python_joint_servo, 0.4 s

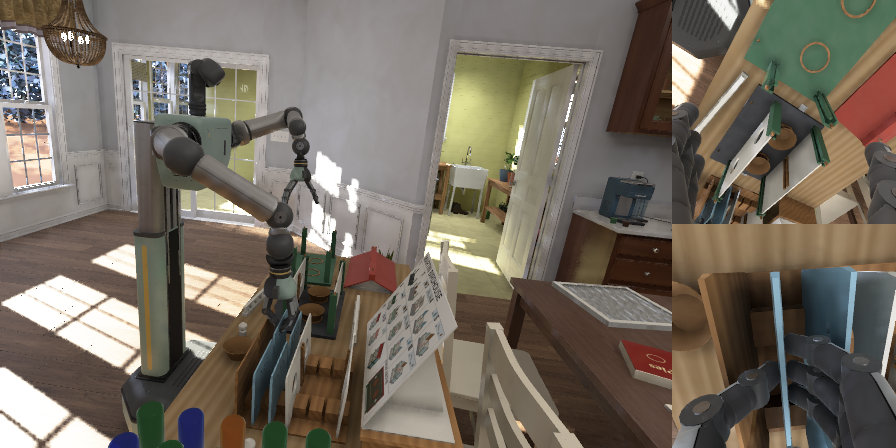R joints 95 60 -125 77 -56 7 110, 542 -505 144, 7 -1 -100, 100 1 7, 0, tips 0 -10 144, 23 8 147, 0 8 146, -23 7 147. L joints 117 42 -108 125 -70 12 25, 454 138 361, 9 -13 -99, 86 51 1, 126, tips 0 76 145, 23 -74 147, 0 -74 147, -23 -74 147. Torso joints 797. Base. Camera 752 -1429 709, -8 96 -27, 99 11 9
right.servo_j([1.651, 1.041, -2.183, 1.350, -0.985, 0.119, 1.911])
right.gripper.move(0.000)
right.move_thumb(0.000, -0.010, 0.144)
right.move_index(0.023, 0.008, 0.147)
right.move_middle(0.000, 0.008, 0.146)
right.move_ring(-0.023, 0.007, 0.147)
left.servo_j([2.040, 0.728, -1.883, 2.189, -1.228, 0.210, 0.438])
left.gripper.move(0.126)
left.move_thumb(0.000, 0.076, 0.145)
left.move_index(0.023, -0.074, 0.147)
left.move_middle(0.000, -0.074, 0.147)
left.move_ring(-0.023, -0.074, 0.147)
torso.move(0.797)
base.move(0.000, 0.000, 0.000)

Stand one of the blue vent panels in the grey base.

right.servo_j([1.656, 1.043, -2.181, 1.353, -0.991, 0.119, 1.912])
right.move_thumb(0.000, 0.015, 0.130)
right.move_index(0.023, -0.006, 0.140)
right.move_middle(0.000, -0.005, 0.140)
right.move_ring(-0.023, -0.006, 0.141)
left.servo_j([2.040, 0.728, -1.883, 2.190, -1.228, 0.210, 0.439])
left.move_index(0.023, -0.073, 0.147)
left.move_ring(-0.023, -0.073, 0.147)
